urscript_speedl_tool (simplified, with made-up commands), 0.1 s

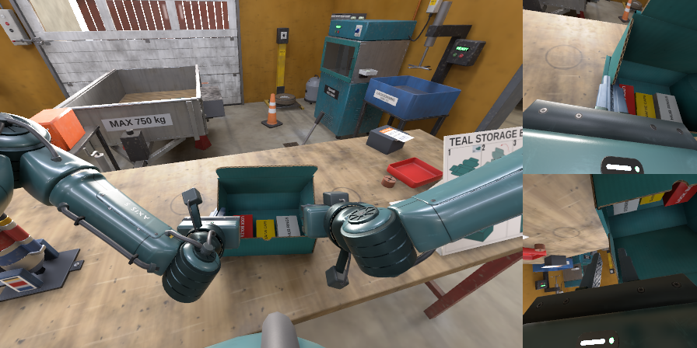R 124 332 303, -3 61 79, -100 2 -6, 29. L -99 374 328, -2 45 89, 100 0 2, 2. Base. Head 4 38. Camera 487, 0 61 79, 100 0 0

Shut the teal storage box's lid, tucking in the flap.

right: speedl(in_tool([-0.071, -0.081, -0.057, -0.42, 0.46, -0.94]), a=5)
right: rq_move(106)
left: speedl(in_tool([0.000, 0.000, 0.000, 0.00, 0.00, 0.00]), a=5)
left: rq_move(255)
set_base([0.000, 0.000, 0.00])
set_head([0.00, 0.00])
